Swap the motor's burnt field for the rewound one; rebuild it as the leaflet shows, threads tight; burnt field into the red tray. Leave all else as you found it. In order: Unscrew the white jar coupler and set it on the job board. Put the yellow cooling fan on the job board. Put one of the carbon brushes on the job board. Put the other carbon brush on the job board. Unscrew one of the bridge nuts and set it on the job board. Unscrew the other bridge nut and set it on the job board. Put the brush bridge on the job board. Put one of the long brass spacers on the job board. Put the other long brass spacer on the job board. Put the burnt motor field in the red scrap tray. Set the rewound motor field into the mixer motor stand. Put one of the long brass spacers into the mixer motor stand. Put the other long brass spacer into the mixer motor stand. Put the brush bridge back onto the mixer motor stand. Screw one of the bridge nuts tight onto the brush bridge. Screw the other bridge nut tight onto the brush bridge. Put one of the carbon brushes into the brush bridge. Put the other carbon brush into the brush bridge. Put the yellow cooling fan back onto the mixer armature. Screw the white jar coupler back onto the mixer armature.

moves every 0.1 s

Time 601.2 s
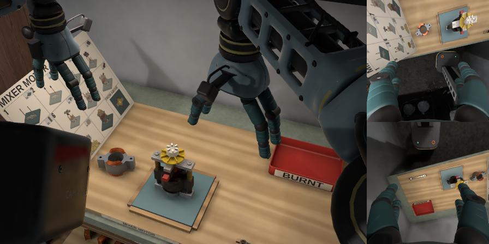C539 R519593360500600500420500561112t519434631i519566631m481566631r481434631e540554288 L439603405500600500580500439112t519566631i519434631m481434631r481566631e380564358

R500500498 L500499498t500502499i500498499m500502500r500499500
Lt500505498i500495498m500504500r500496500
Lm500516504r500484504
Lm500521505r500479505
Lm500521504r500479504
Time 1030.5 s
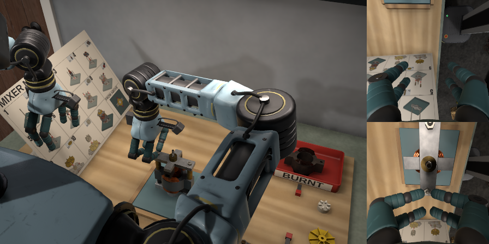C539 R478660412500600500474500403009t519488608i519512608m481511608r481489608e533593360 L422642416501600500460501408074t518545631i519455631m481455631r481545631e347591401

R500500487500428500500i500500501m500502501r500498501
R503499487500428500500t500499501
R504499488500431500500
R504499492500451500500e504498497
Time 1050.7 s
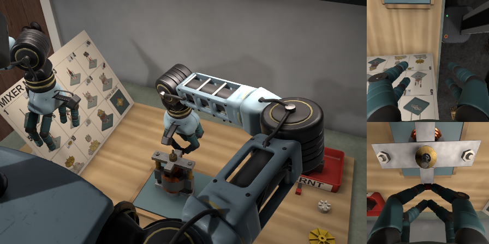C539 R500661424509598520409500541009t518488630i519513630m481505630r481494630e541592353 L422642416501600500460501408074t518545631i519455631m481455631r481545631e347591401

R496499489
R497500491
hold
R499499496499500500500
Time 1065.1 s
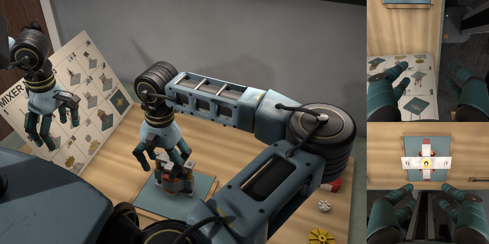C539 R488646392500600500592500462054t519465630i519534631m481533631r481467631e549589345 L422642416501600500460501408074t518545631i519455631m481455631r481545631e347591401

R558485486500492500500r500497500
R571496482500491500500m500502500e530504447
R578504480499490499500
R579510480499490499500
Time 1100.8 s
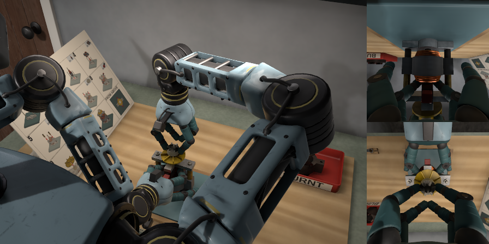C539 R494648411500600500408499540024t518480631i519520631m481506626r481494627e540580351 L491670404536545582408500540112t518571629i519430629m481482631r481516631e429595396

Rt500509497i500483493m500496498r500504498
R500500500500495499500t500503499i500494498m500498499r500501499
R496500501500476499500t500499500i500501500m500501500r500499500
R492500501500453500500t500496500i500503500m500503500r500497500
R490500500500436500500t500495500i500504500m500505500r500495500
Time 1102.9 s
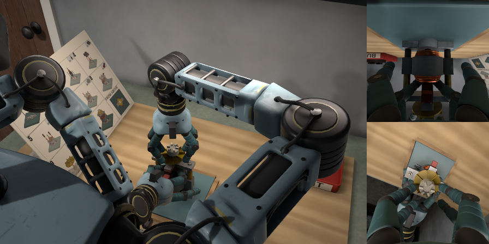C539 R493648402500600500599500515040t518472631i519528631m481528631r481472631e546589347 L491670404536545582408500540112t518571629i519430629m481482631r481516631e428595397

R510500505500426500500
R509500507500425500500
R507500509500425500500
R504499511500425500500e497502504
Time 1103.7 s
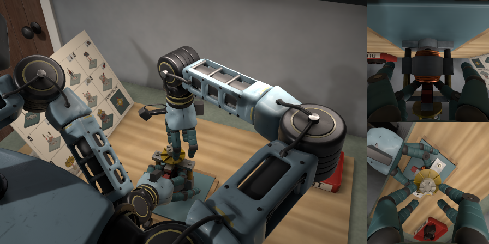C539 R497648408500600500469500595040t518472631i519528631m481528631r481472631e546592349 L491670404536545582408500540112t518571629i519430629m481482631r481516631e428595396

hold
R499500501500490499500
hold
hold
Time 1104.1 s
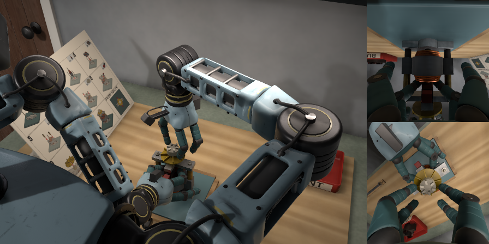C539 R497648409500600500448500585040t518472631i519528631m481528631r481472631e545593350 L491670404536545582408500540112t518571629i519430629m481482631r481516631e428595396

hold
Rt500511500i500489500m500489500r500511500
Rt500503499i500495499m500495499r500505499
R499500499500501500500t500503500i500497500m500496500r500504500
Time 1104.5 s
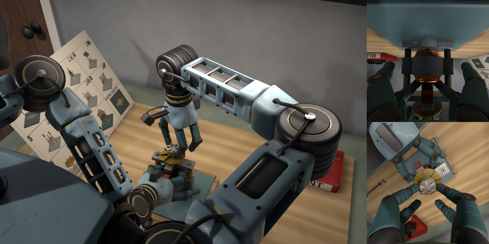C539 R497648409500600500448500585029t518477630i519523631m481522631r481478631e545592350 L491670404536545582408500540112t518571629i519430629m481482631r481516631e428595396

Rt500504500i500496500m500495500r500505500
Rt500504501i500496501m500496501r500504501
R500500500500501500500t500504500m500496500r500504500
Rt500503499i500495499m500496499r500504499
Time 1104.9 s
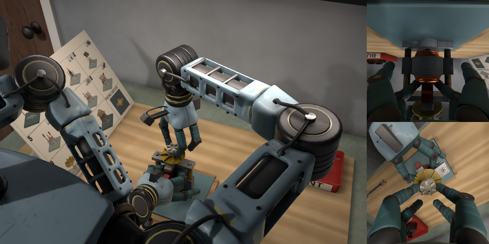C539 R497648409500600500449500586027t518479631i519522632m481518631r481482631e545592350 L491670404536545582408500540112t518571629i519430629m481482631r481516631e428595396

R500500499500505500500t500508497i500487495m500489496r500511496
R500500496500524500500t500512495i500480491m500483492r500517492
R501500492500546500500i500481492
R501500490500562500500t500514495i500479492m500489495r500511495e505496494
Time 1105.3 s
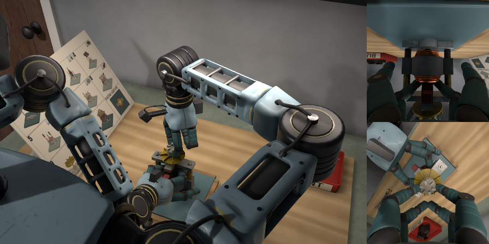C539 R497648408500600500479500598024t518480630i519520631m481506626r481494626e546592349 L491670404536545582408500540112t518571629i519430629m481482631r481516631e428595396

R499499488500570500500i500480493m500493498r500507498e505493493
R497499489500573500500e504492494
R494499489500575500500
R492500491500575501500
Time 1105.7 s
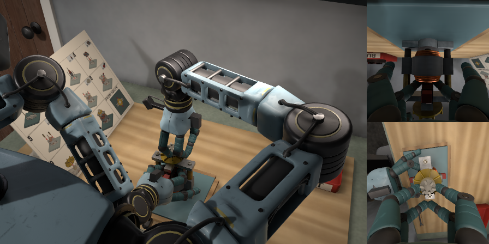C539 R496648404500600500559500581024t518480630i519520631m481506627r481494627e547590347 L491670404536545582408500540112t518571629i519430629m481483631r481517631e428595397

R491500492500575501500
R489499495500575500500
R488499497500575500500
R488500500500576500500e493493506
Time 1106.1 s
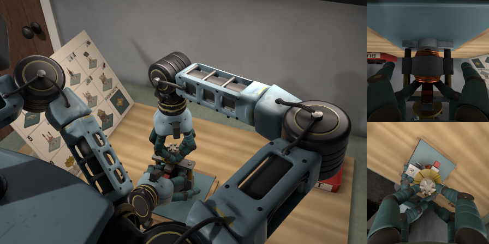C539 R493648402500600500600500507024t518480630i519520631m481506627r481494627e546589348 L491670404536545582408500540112t518571629i519430629m481482631r481516631e428595397

R488500503500576500500
R489500505500576500500
R490499508500575500500
R492500509500575500500
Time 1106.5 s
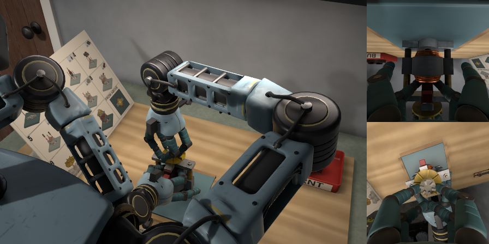C539 R489648403500600500577500436024t518480630i519520631m481506627r481494627e544587350 L491670404536545582408500540112t518571629i519430629m481482631r481516631e428595397

R495500511500575500500e491493507
R497500512500575500500
R500500512500575500500
R502500512500575499500
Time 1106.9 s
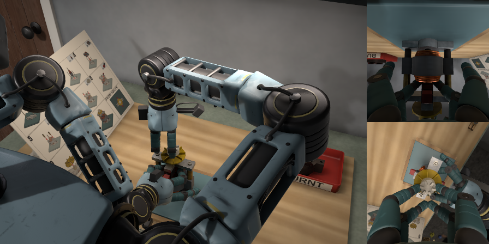C539 R487648407499600500489500401024t518480630i519520631m481506627r481494627e541585352 L491670404536545582408500540112t518571629i519430629m481482631r481516631e428595396

R505500511500576499500
R507500510500576499500
R509500508500575500500e497492500
R511500506500575500500
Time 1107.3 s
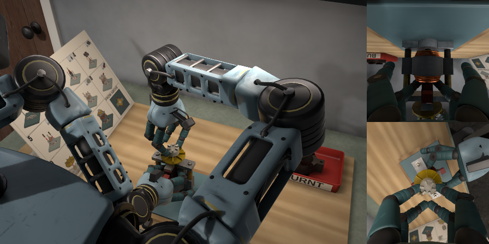C539 R490648411500600500417500444024t518480630i519520631m481506627r481494627e539584353 L491670404536545582408500540112t518571629i519430629m481482631r481516631e428595396

R512499504500575500500t501513496i499479492
R513499501500575500500
R512500499500571499500
R508500498500551500500
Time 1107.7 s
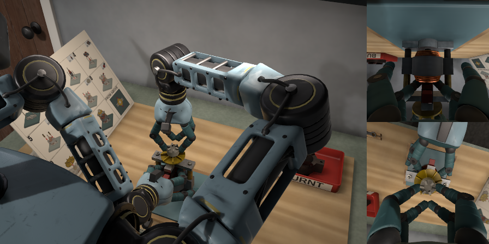C539 R494648411500600500403500525024t518480630i519520631m481506627r481494627e540581352 L491670404536545582408500540112t518571629i519430629m481482631r481516631e428595396

R504500498500528500500
hold
hold
hold
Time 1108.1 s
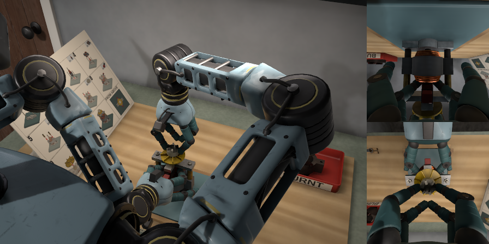C539 R494648411500600500408500540024t518480630i519520631m481506627r481494627e540580351 L491670404536545582408500540112t518571629i519430629m481482631r481516631e428595396

hold
Rt500507498i499489496m500497498r500503498
R499500499500495500500t500499500i500499500m500499500r500499500
R496500500500475500500t500498500i500502500m500502500r500498500
R492500500500453499500t500496500i500504500m500504500r500496500
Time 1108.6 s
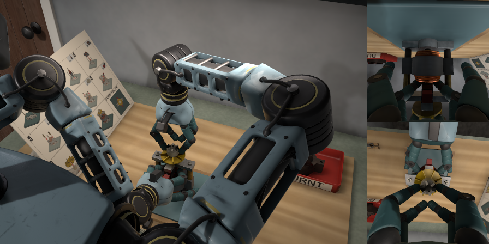C539 R494648411500600500403500525028t518478631i519523631m481507627r481492627e540581351 L491670404536545582408500540112t518571629i519430629m481482631r481516631e428595396

R489500500500436499500t500491500i500508500m500515502r500486502
R488500498500429500500i500509500m500517503r500484503
R489500496500426500500t500497500i500504500m500515503r500485503e498506504
R490499494500425500500i500500499m500510502r500490502e499504502
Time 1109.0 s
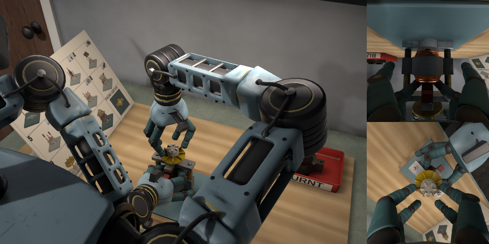C539 R491648411500600500410500456043t518471631i519530631m481522630r481478630e539583353 L491670404536545582408500540112t518571629i519430629m481482631r481516631e428595396

R491500492500425500500i500498500e501504500
R493500490500425500500
R495500489500426500500m500502500r500498500
R498499488500425500500
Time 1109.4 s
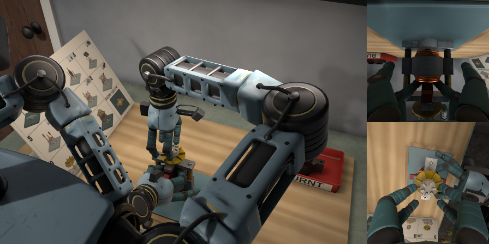C539 R488648407500600500486500401040t518472631i519528631m481527631r481473631e540585353 L491670404536545582408500540112t518571629i519430629m481482631r481516631e428595397

R501500488500425500500
R503500488500425500500
R505500490500426500500e509505493
R507500491500426500500e508503493
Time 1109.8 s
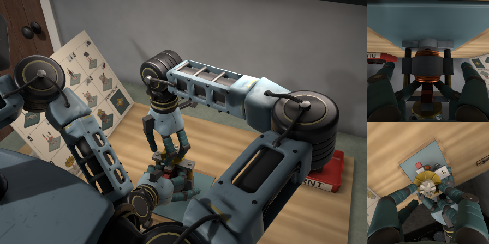C539 R489648404500600500567500426040t518472631i519528631m481528631r481472631e543587350 L491670404536545582408500540112t518571629i519430629m481482631r481516631e428595397

R509500493500425500500
R510500495500425500500
R511500498500425500500
R511500500500425500500
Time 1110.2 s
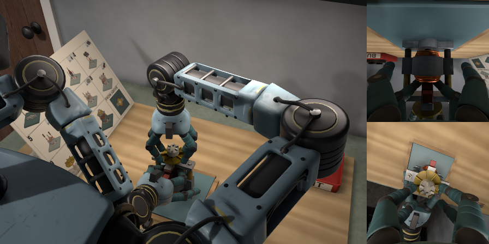C539 R493648402500600500600500504040t518472631i519528631m481528631r481472631e546589348 L491670404536545582408500540112t518571629i519430629m481482631r481516631e428595396

R511500503500425500500
R510500505500425500500e502502498
R508500508500425500500
R507500509500425500500
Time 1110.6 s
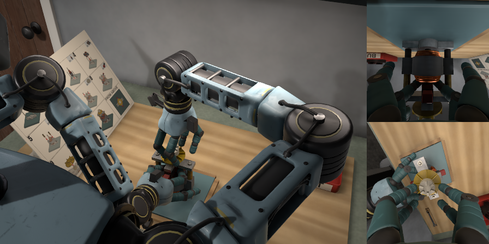C539 R496648404500600500561501579040t518472631i519528631m481528631r481472631e547590347 L491670404536545582408500540112t518571629i519430629m481482631r481516631e428595396

R504500511500425500500
R502500511501425500500
R499500511501425500500
R497499511501429500500
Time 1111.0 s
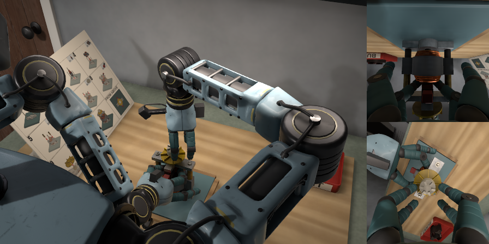C539 R497648407500600500490500599040t518472631i519528631m481528631r481472631e546592348 L491670404536545582408500540112t518571629i519430629m481482631r481516631e428595396

R497500508500450499500
R498500504500473499500
hold
R499499500500497500500
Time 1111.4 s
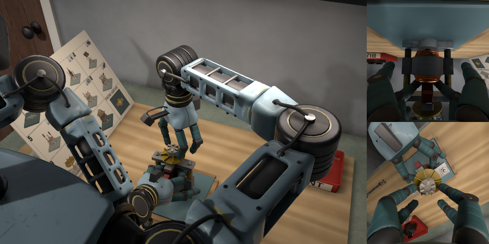C539 R497648409500600500448500585040t518472631i519528631m481528631r481472631e545593350 L491670404536545582408500540112t518571629i519430629m481482631r481516631e428595396

hold
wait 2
Rt500511500i500489500m500489500r500511500
R499500499500501500500t500503500i500494499m500495499r500505499
Rt500503500i500496500m500497500r500503500
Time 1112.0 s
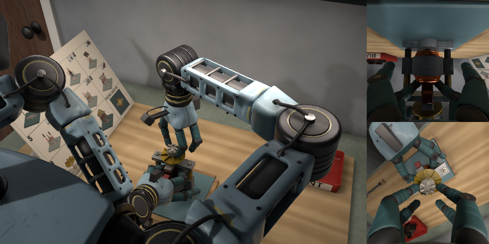C539 R497648409500600500448500585031t518477631i519524631m481524631r481476631e545593350 L491670404536545582408500540112t518571629i519430629m481482631r481516631e428595396

Ri500498500m500496500r500504500
R500500500500501500500t500499500i500499500
hold
R500500500500501500500t500502500i500496499e500495499
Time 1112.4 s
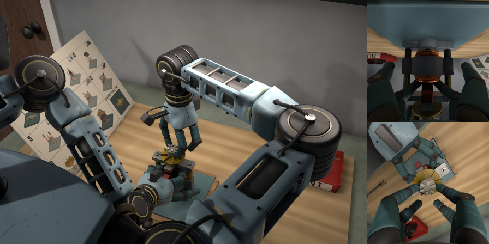C539 R497648409500600500449500586030t518476631i519522631m481519631r481481631e545593350 L491670404536545582408500540112t518571629i519430629m481482631r481516631e428595396

R500500499500505500500t500508498i500488496m500491497r500509497e500495499
R501500496500524500500t500512496i500481493m500485494r500515494e502498498
R501500492500546500500t500512496i500480492m500484493r500516493e504499496
R501500490500562500500t500513496i500479492m500488495r500512495e505497494
